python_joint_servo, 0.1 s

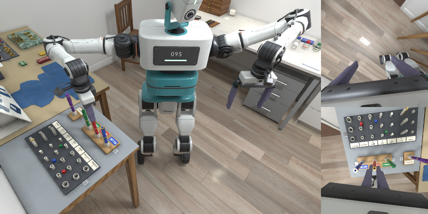R joints 75 89 -64 127 -83 99 -81, 318 -380 163, 0 0 -100, -86 -50 0, 15. L joints -17 120 34 126 121 -84 48, 327 295 242, 0 0 -100, 0 -100 0, 128. Torso joints 346. Base. Camera 919 -120 831, -70 6 -71, 4 100 4
right.servo_j([1.304, 1.556, -1.110, 2.224, -1.455, 1.722, -1.422])
right.gripper.move(0.015)
left.servo_j([-0.298, 2.086, 0.593, 2.206, 2.109, -1.469, 0.837])
left.gripper.move(0.128)
torso.move(0.346)
base.move(0.000, 0.000, 0.000)

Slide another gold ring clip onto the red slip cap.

right.gripper.move(0.029)
